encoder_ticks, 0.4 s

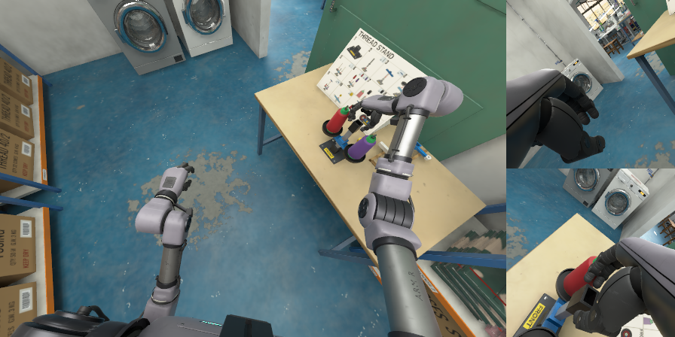R joints 55 13 65 35 -93 -37, 687 -316 221, -1 1 -100, 77 63 0, 42, tips 15 19 124, 23 75 125, 5 75 125, -11 40 66, -27 38 59. L joints -22 2 137 -5 -53 5, 408 291 120, 43 6 -90, -90 -4 -43, 25, tips 15 -27 124, 22 -67 125, 5 -67 125, -11 -40 66, -27 -38 59. Torso joints 369. Base. Head 9 67. Camera 218 9 739, 39 6 -92, 16 -99 0
2677,2201,2791,2448,986,1622,42,15,19,124,23,75,125,5,75,125,-11,40,66,-27,38,59,1798,2072,3607,1993,1445,2105,25,15,-27,124,22,-67,125,5,-67,125,-11,-40,66,-27,-38,59,369,0,0,2048,2152,2806

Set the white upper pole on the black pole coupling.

2714,2220,2815,2449,945,1681,45,15,17,124,23,77,125,5,77,125,-11,40,66,-27,38,59,1798,2071,3607,1993,1445,2104,24,15,-27,124,22,-67,125,5,-67,125,-12,-41,66,-27,-38,59,369,0,0,2048,2152,2806
